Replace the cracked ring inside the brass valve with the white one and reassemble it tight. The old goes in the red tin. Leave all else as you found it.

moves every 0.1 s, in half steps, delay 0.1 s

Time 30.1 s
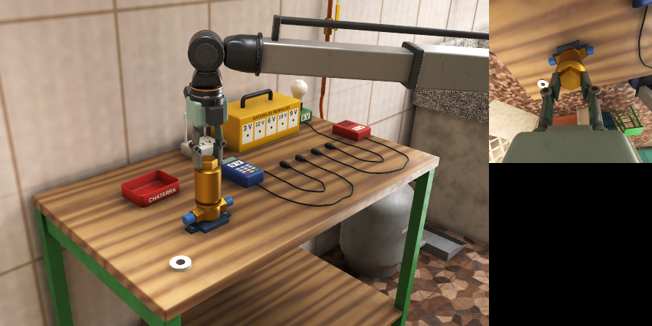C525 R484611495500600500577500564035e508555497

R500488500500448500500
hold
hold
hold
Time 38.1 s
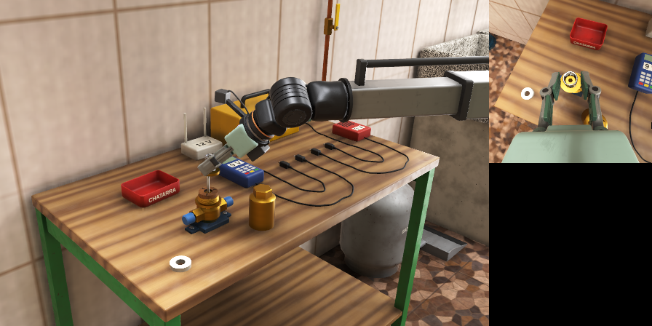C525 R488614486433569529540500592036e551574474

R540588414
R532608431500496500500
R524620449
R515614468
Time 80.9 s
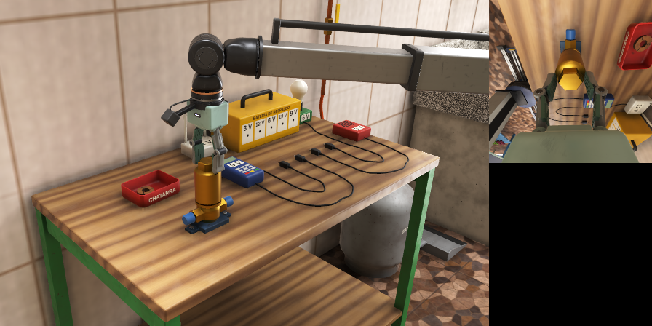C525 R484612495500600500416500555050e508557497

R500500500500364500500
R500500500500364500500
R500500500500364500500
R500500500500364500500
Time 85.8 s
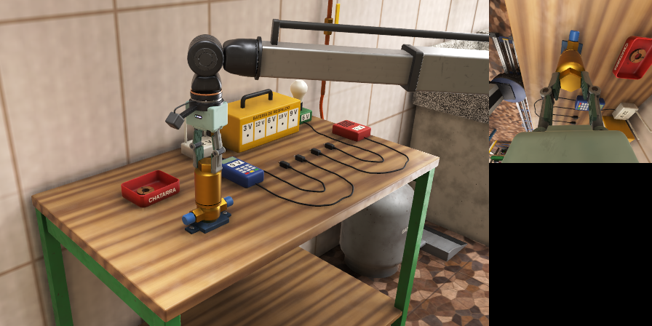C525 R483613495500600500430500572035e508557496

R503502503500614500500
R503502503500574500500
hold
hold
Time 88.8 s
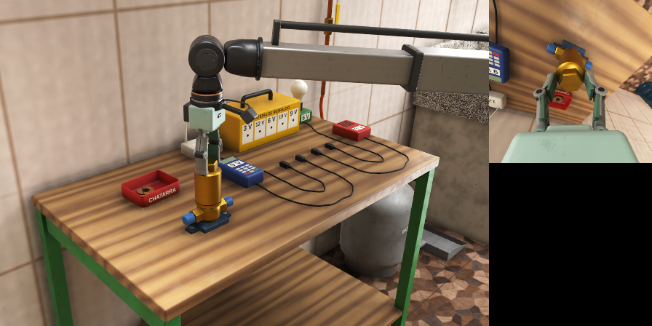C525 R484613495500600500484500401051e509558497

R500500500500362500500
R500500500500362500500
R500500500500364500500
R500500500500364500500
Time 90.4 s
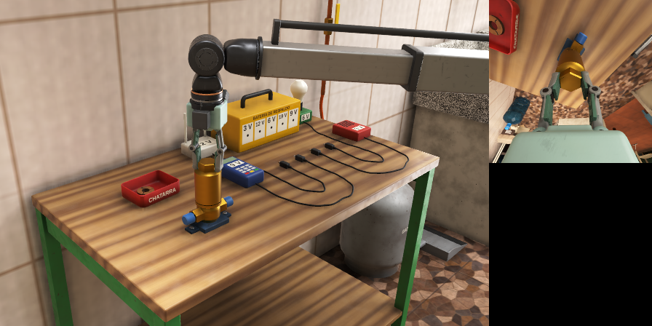C525 R484613495500600500597500474035e509557497

R500502500500508500500
R500502500500546500500
R500502500500588500500
R500502500500622500500
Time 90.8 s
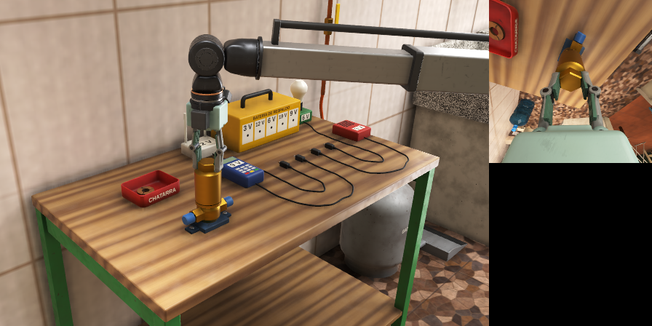C525 R484613495500600500586500448035e509557497

R500502500500636500500
R500502500500642500500
R500502500500644500500
R500502500500646500500
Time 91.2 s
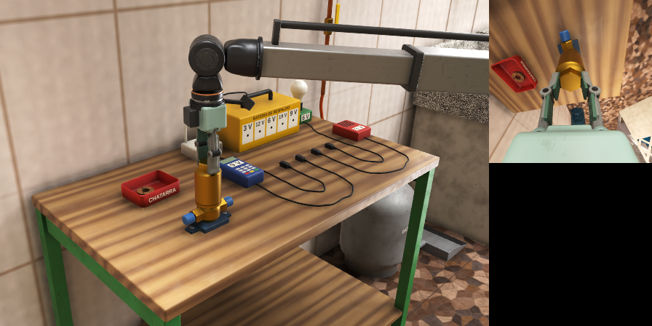C525 R484613495500600500524500403035e509557497

R500502500500646500500
R501502502500644500500
R501502502500644500500
R501502502500644500500
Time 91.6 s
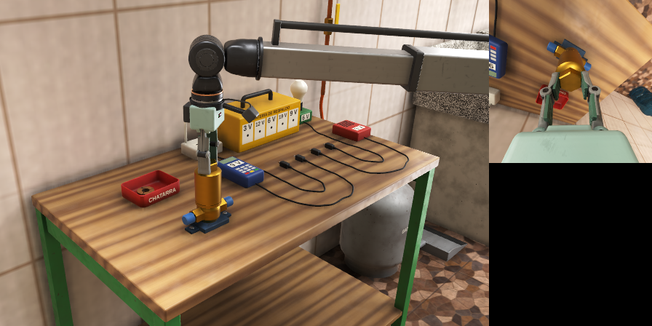C525 R484613495500600500455500411035e509558496

R501502502500646500500
R501502502500646500500
R501502502500644500500
R501502502500644500500
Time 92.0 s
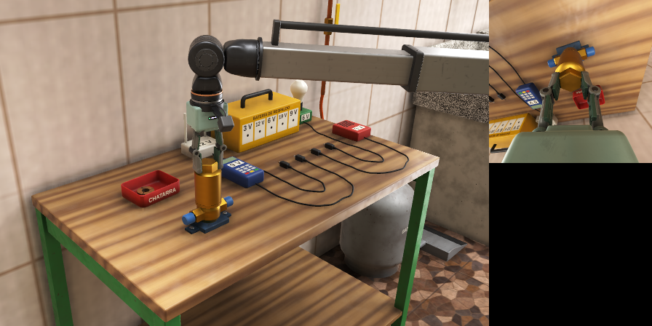C525 R484613495500600500402500480035e509558496

R501502502500642500500
R501502502500624500500
R501502502500604500500
R502502504500582500500
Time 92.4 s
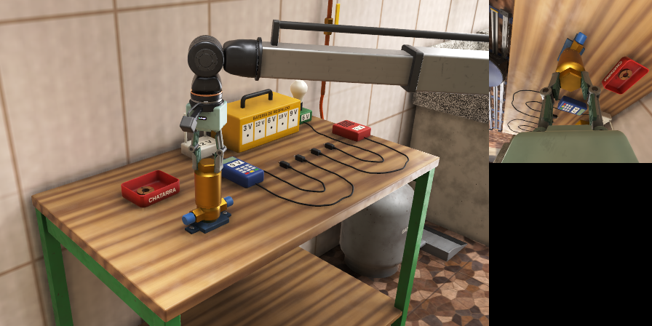C525 R484613495500600500411500545035e508558496

R502502504500566500500
R502502504500552500500
R503502501500540500500
R503502501500526500500
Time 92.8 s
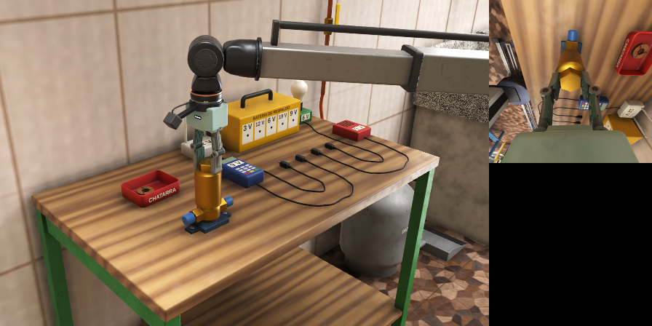C525 R484613495500600500424500565036e508558496

hold
hold
hold
hold
R500502500500510500523
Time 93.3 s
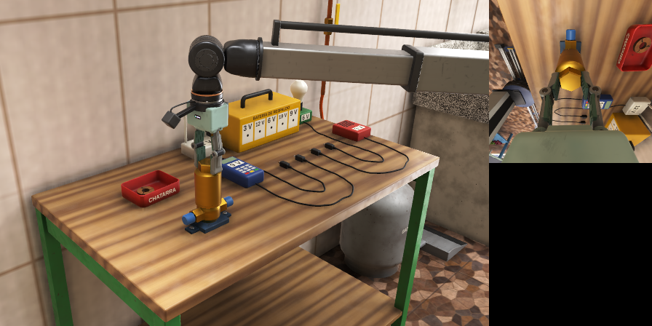C525 R484613495500600500427500568037e509558496

hold
hold
R500500500
hold
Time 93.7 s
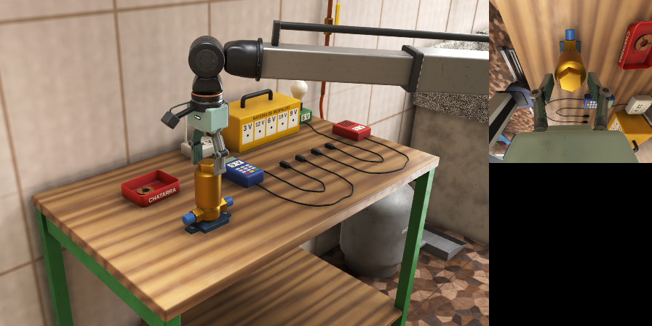C525 R484613495500600500430500571060e509558497

hold
R500488500499502503500
R500468500497504508500
R502452499494508518536
R506446500492512527500
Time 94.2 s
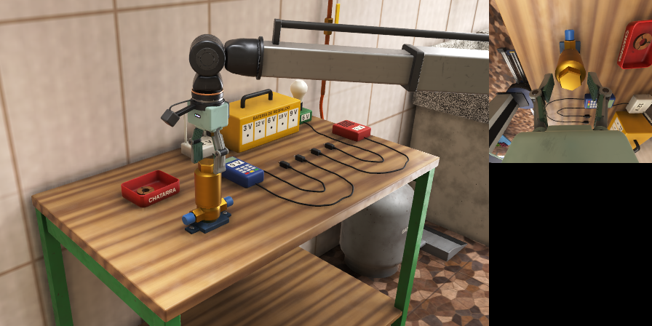C525 R484611495498600500431499572060e511555497

R513448501489516537500
R520450501487516542500
R524454501486518545500
R527458502486518545500
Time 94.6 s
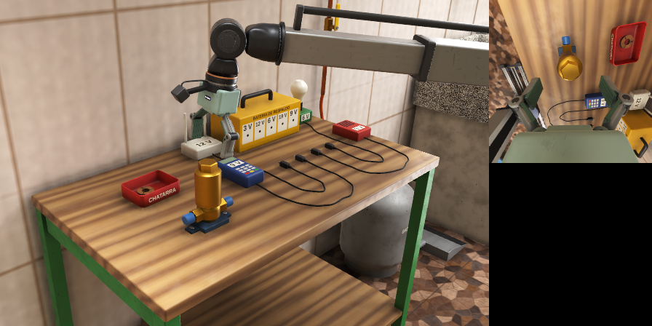C525 R486602495478597495438490578096e525549500

R529460501483516544500
R531460502483516544500
R531460502482516544500
R531460502481516543500
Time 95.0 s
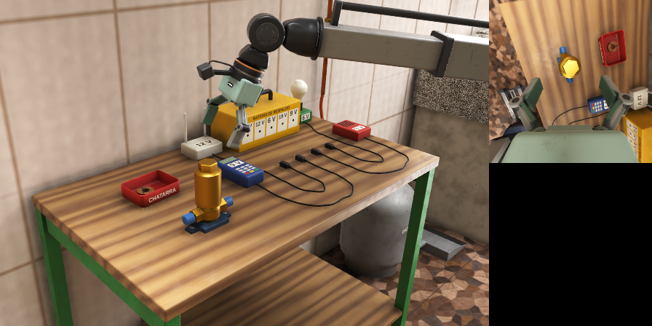C525 R491595496451587489451483585096e544549503

R529462501481514538500
R524468501483510533500
R515478500488506524500
R509488501
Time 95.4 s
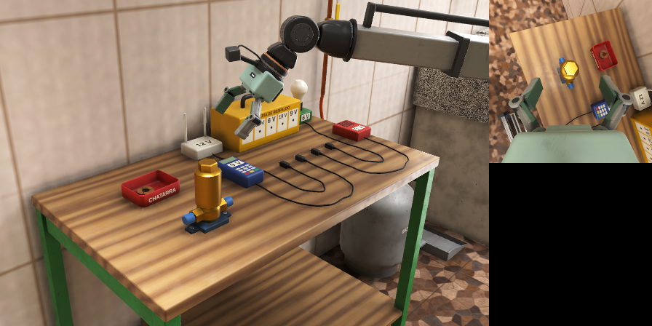C525 R495590496436575485459483590096e557550505

hold
hold
hold
hold
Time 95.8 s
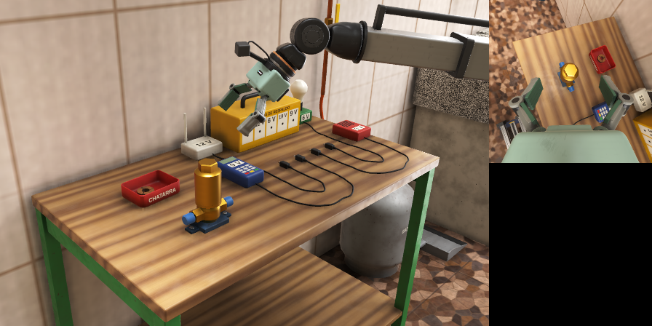C525 R496589496433572485461483590096e559551505

hold
hold
hold
hold
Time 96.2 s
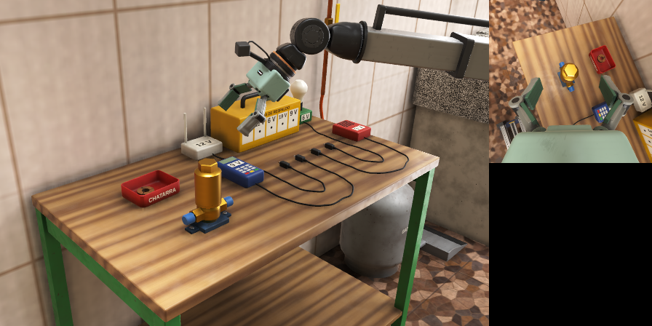C525 R496589496433572485461483590096e559551505

hold
hold
hold
hold
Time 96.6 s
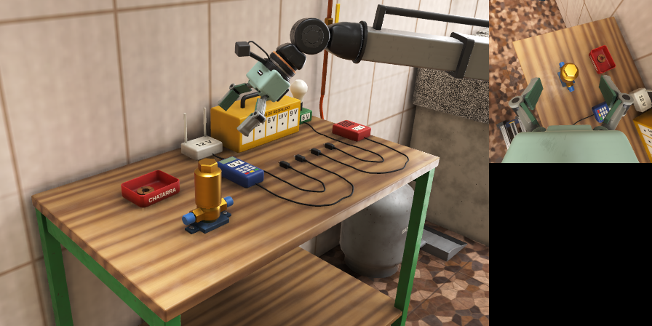C525 R496589496433572485460483590096e559551505

done
